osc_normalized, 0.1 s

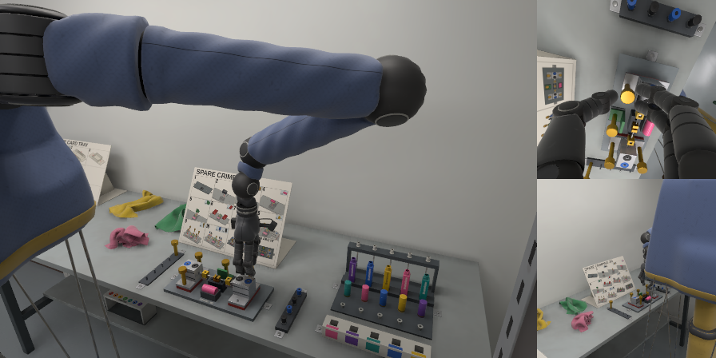R 493 -346 900, -1 0 -100, -99 -17 0, 28, tips 0 -26 177, 15 25 178, -15 25 178. Base. Camera -276 -783 1543, 83 40 -38, 42 -91 -3

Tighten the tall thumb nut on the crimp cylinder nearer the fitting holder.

[0.001, 0.003, -0.002, 0.001, -0.003, 0.288, 0.64, 0.000, 0.000, 0.000, 0.000, 0.000, 0.000, 0.000, 0.000, 0.000, 0.000, 0.000, 0.000]
